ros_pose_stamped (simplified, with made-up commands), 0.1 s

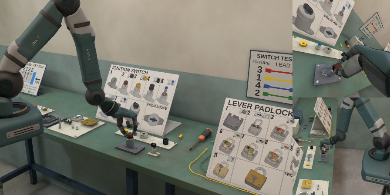R 484 -144 76, 14 -3 -99, 92 -38 14, 10, tips 16 29 125, 15 64 126, 6 44 65. Camera -310 -1100 650, 65 69 -32, 73 -68 -1
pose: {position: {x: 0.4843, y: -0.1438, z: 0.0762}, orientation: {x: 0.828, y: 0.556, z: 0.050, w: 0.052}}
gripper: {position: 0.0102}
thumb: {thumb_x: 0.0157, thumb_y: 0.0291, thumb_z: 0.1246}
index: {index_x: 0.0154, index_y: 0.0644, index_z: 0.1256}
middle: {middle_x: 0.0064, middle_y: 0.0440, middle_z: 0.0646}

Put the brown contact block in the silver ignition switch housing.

pose: {position: {x: 0.4849, y: -0.1439, z: 0.0753}, orientation: {x: 0.831, y: 0.552, z: 0.053, w: 0.050}}
gripper: {position: 0.0000}
thumb: {thumb_x: 0.0167, thumb_y: 0.0371, thumb_z: 0.1226}
index: {index_x: 0.0164, index_y: 0.0566, index_z: 0.1237}
middle: {middle_x: 0.0063, middle_y: 0.0441, middle_z: 0.0645}
